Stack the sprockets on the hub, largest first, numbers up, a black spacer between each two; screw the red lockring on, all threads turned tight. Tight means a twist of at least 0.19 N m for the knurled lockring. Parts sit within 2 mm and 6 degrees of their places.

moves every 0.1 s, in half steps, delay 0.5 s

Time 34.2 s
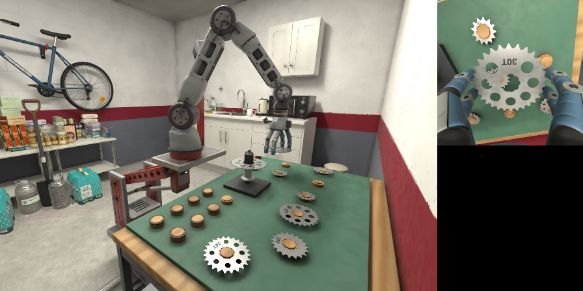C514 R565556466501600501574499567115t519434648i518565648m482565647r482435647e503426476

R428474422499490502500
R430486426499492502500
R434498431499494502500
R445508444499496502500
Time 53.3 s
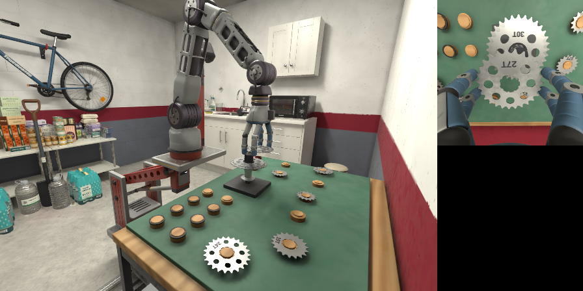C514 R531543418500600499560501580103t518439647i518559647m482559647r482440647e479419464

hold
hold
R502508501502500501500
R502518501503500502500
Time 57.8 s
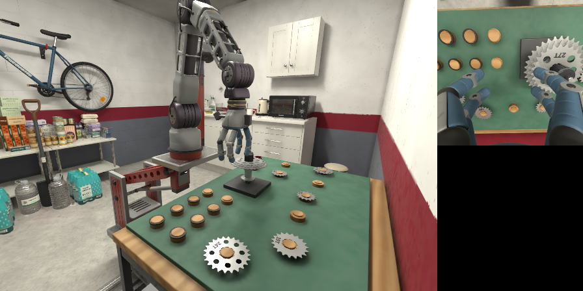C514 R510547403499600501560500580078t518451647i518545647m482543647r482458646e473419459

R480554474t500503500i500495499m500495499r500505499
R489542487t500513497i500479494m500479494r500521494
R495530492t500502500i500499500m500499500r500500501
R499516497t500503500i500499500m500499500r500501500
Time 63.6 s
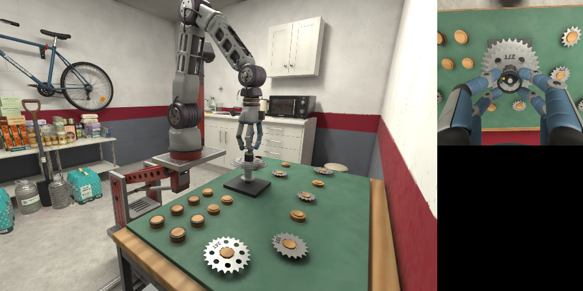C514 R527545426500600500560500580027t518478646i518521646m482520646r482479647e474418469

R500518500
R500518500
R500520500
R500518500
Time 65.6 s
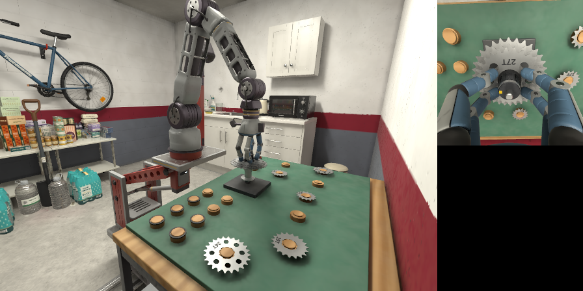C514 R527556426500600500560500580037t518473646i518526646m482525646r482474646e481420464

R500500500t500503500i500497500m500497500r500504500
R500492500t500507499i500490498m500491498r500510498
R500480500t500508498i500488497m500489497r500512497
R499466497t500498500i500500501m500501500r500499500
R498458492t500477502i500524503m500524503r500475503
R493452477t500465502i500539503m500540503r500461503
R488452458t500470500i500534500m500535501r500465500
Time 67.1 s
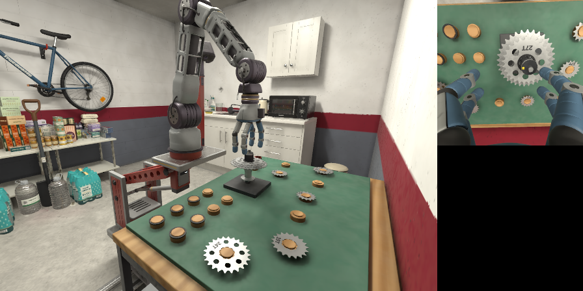C514 R524542413500600500560499580098t518443646i518556647m482557647r482443646e474418465

R473534398
R473538400
R472542402
R472544402
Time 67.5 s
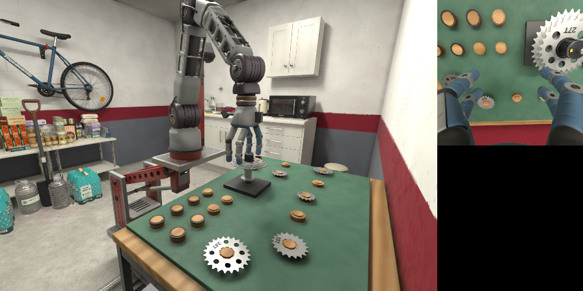C514 R518544392500600501560499580099t518442646i518557646m482557647r482442646e477422452

R472546402
R473548405
R476548411
R479548422
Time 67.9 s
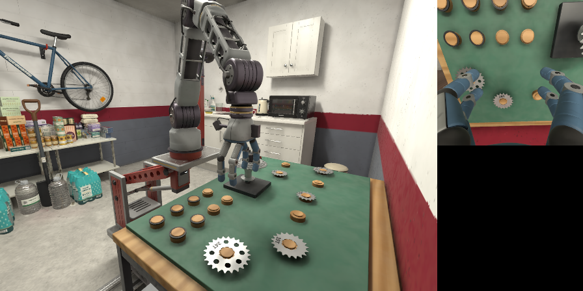C514 R512551371500600501560499580099t518442646i518557646m482557647r482442646e480429436

R482544436
R487538451
R492532467
R495526481
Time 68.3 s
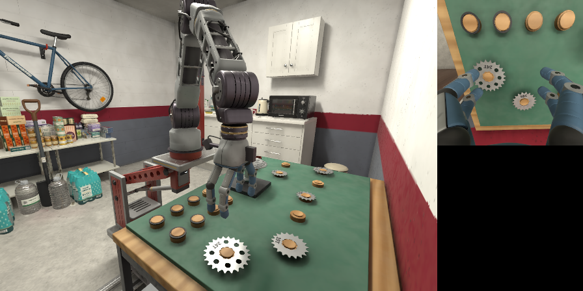C514 R506560351500600501560499580099t518442646i518557646m482557647r482442646e480439420

R498516492
hold
hold
hold
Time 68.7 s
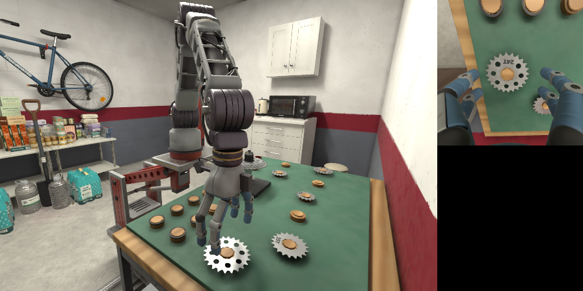C514 R503569338500600501560499580099t518442646i518557646m482557647r482442646e480449408

R502508504500506500500t500499500i500502500m500501500r500499500
R506520506500512500500
R508532507500518500500
R508536507500518500500m500501500
R504532505
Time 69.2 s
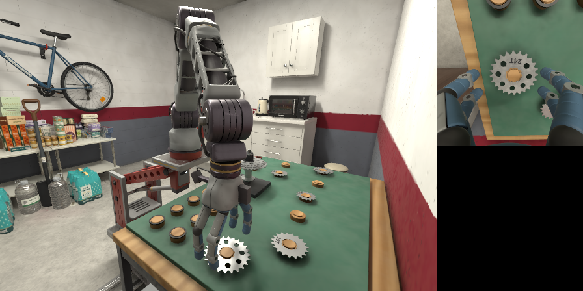C514 R502572335500600500560499580099t518442646i518557646m482557647r482442646e480452406

R501524503500504500500
R500514500
hold
hold
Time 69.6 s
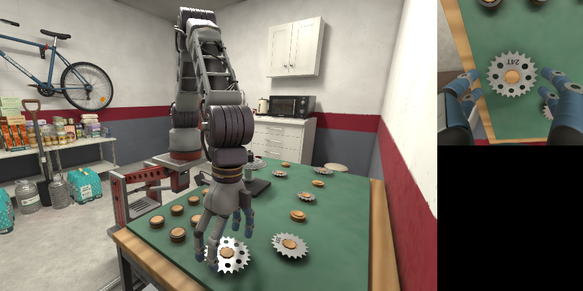C514 R503576336500600500566500575101t518441646i518559646m482558647r482442646e481454405

Rt500502500i500498500m500498500r500502500
Rt500506500i500495500m500495500r500506500
Rt500505500i500495500
Rt500504500i500495500m500495500r500506500
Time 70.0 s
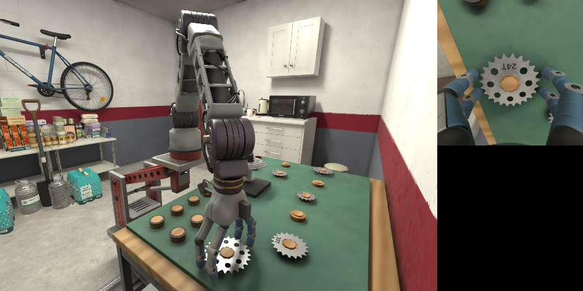C514 R504581337500600501570499572102t518441646i518559646m482559647r482442646e482456403

Ri500494500m500495500r500505500
Rt500498500i500497500m500498500r500503500
Rt500500501i500496501m500496501r500505501
hold
Ri500496501
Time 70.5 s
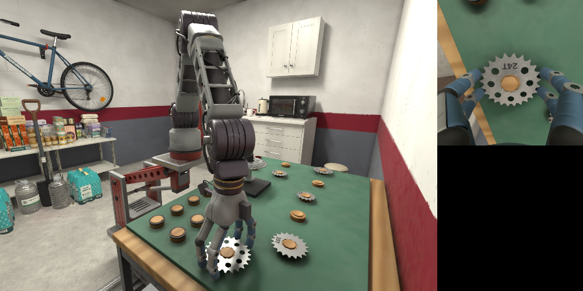C514 R504581336500600500570500572093t518446646i518555646m482555647r482446646e482456403

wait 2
R500490500
R499480502
R501470505
R502466513
R509456528
R512450547
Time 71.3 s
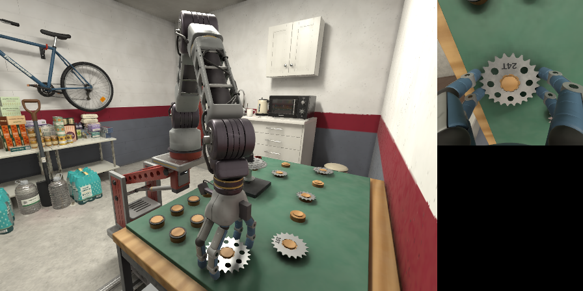C514 R504581336500600500569500572092t518445647i518553647m482553647r482446647e482456403

R518444567
R521442582500498500500
R526442593500496500500
R528444598502496501500
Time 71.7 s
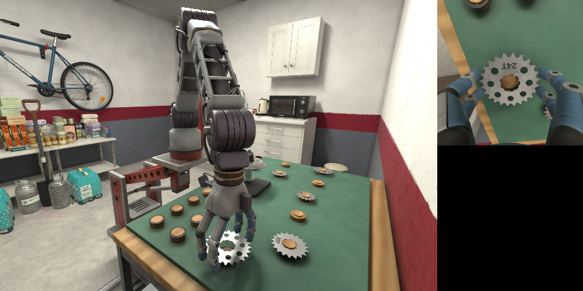C514 R504576338500600500569500572092t518445647i518553647m482553647r482446647e482453406

R527446602502494501500
R526450604502494501500
R526454604502494501500
R528456605503494499500
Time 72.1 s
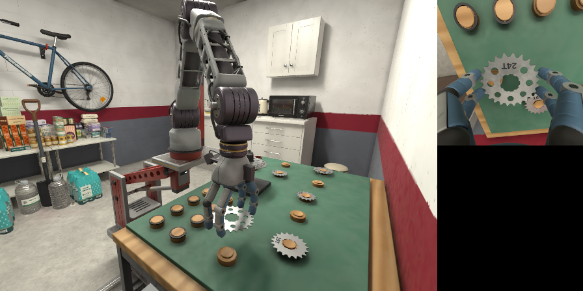C514 R507565350500600500569500572092t518445647i518553647m482553647r482446647e482442417

R529460608503494499500
R529464608503494499500
R531470609502494501500
R530474611500494500500
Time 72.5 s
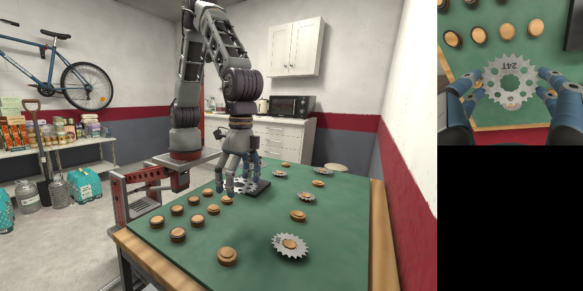C514 R512554371500600500566500575092t518445647i518553647m482553647r482446647e481430434

R529484608
R527492600503498499500
R523504583503498499500
R517508569
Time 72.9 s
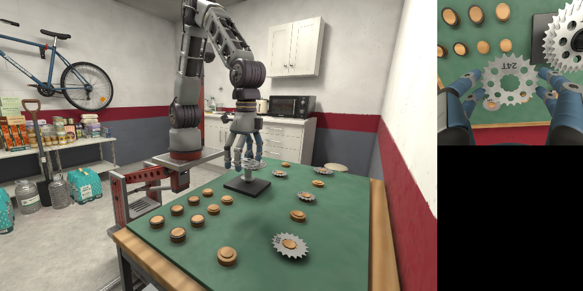C514 R518546392500600500563500577092t518445647i518553647m482553647r482446647e478422451

R514512550
R510510534
R505508519
hold
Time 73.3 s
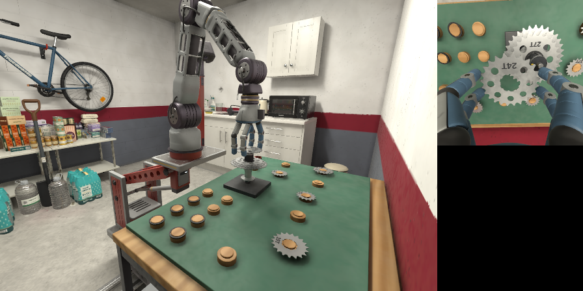C514 R524543414499600500561501579092t518445647i518553647m482553647r482446647e475418465

hold
hold
R500508500
R500516500
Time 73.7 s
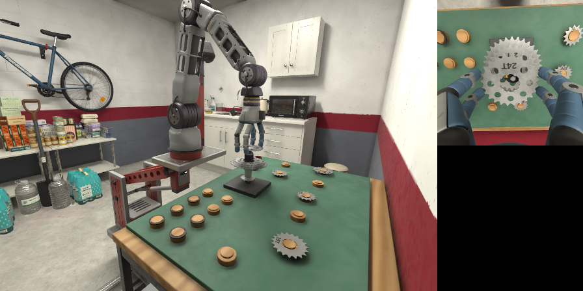C514 R527545425499600500560500580092t518445647i518553647m482553647r482446647e474418469

R500520500
R500518500
R500518500
R500518500
R500518500
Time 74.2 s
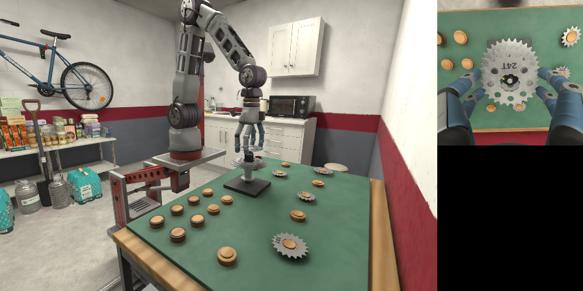C514 R527546426500600501561500580092t518445647i518553647m482553647r482446647e475418469

R500518500
R500518500
R498516499
R500512500
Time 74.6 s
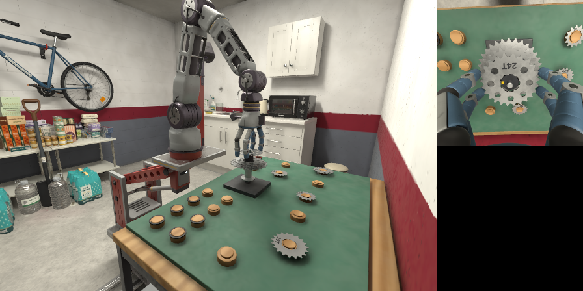C514 R527550426500600501561500580092t518445647i518553647m482553647r482446647e477419467

R500508500
hold
hold
hold
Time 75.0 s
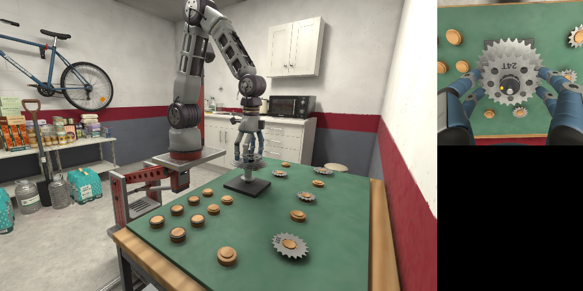C514 R527553426500600501561500580092t518445647i518553647m482553647r482446647e480419465

R500500500i500498500m500498500r500503500
Rt500499500i500500501m500500501r500500501
Ri500501500m500501500r500499500
Rt500499500i500501500m500501500r500499500
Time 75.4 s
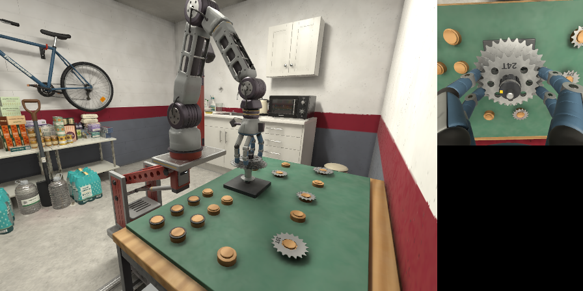C514 R527555426500600501561500580092t518445647i518553647m482553647r482446647e481420463

Rt500498500i500502500m500502500r500498500
Rt500497500i500504500m500503500r500496500
hold
Rm500502499
R500496500t500500499i500501499m500502499
R500486500
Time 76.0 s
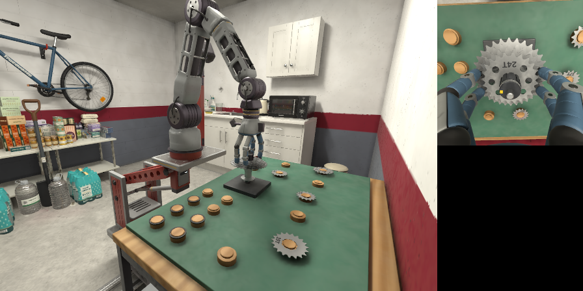C514 R527555426500600501561500580094t518444647i518554647m482554647r482446647e481420463

R498472499
R495462497
R485456491t500504500i500496500m500496500r500502499
R470454480t500508500i500493500m500493500r500506499
R449460465t500511500i500490500m500490500r500509500
R429478451t500509500i500489500m500489500r500510500
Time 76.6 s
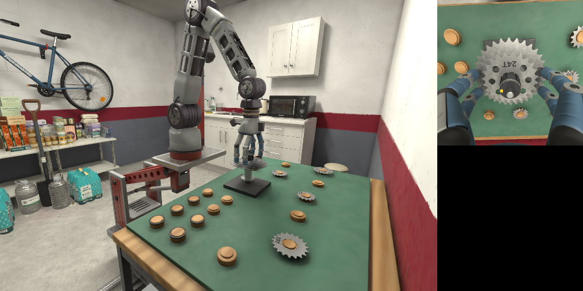C514 R527554426500600501561500580100t518442647i518558647m482558647r482442647e480420464

R413498443t500506500i500488500m500488500r500511500
R408514440t500504500i500488500m500488500r500512500
R409528439t500504500i500488500m500488500r500512500
R410540440t500506500i500488500m500488500r500512500
